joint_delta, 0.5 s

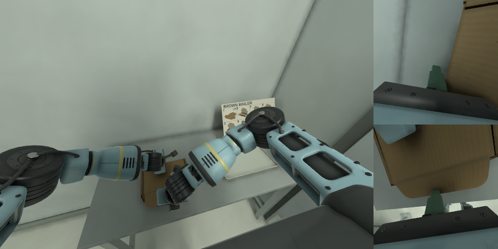R joints 100 16 -119 116 53 -58 115, 362 -4 61, 24 21 -95, -1 -98 -21, 0. L joints 98 6 -124 78 43 -43 11, 583 -4 44, 59 -17 -79, -80 1 -60, 0. Torso joints 490. Base. Head -15 37. Camera 132 -22 628, 77 -20 -61, -25 -97 0

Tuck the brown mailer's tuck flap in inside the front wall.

R451494485440477533474500 L505498499488559516459501 B500500500 E500500
